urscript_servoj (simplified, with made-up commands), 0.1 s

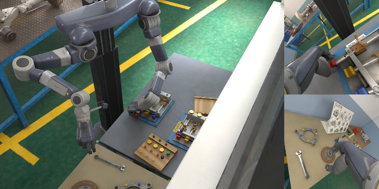R joints 92 92 -105 114 51 -55 66, 421 -420 221, 0 0 -100, 88 -47 0, 44, tips 16 17 124, 24 76 125, 6 76 126, -10 41 66, -21 39 60. L joints -1 27 -54 74 58 -101 -103, 272 -48 34, 0 0 -100, 94 35 0, 16, tips 15 -29 124, 24 -60 126, 6 -60 126, -10 -42 56, -22 -42 51. Torso joints 618. Base. Camera 1199 -712 1358, -56 43 -71, 62 78 -2
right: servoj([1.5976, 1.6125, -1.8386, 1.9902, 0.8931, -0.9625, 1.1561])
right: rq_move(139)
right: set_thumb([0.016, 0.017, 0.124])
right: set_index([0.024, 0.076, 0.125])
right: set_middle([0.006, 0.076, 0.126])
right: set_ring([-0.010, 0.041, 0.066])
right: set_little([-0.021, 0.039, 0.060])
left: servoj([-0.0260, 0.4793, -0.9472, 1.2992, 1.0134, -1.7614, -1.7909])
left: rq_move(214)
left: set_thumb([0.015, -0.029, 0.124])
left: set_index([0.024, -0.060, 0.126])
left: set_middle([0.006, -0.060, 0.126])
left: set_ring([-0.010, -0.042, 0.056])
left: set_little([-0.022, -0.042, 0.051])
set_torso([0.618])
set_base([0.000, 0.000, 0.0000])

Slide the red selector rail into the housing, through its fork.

right: rq_move(138)
right: set_thumb([0.015, 0.017, 0.124])
right: set_index([0.024, 0.075, 0.125])
right: set_ring([-0.010, 0.040, 0.065])
left: servoj([-0.0086, 0.4660, -0.9456, 1.3079, 1.0185, -1.7738, -1.8014])
left: rq_move(252)
left: set_thumb([0.017, -0.048, 0.119])
left: set_index([0.022, -0.049, 0.122])
left: set_middle([0.006, -0.052, 0.122])
left: set_ring([-0.011, -0.043, 0.055])
left: set_little([-0.022, -0.042, 0.050])
set_base([0.000, 0.000, 0.0003])
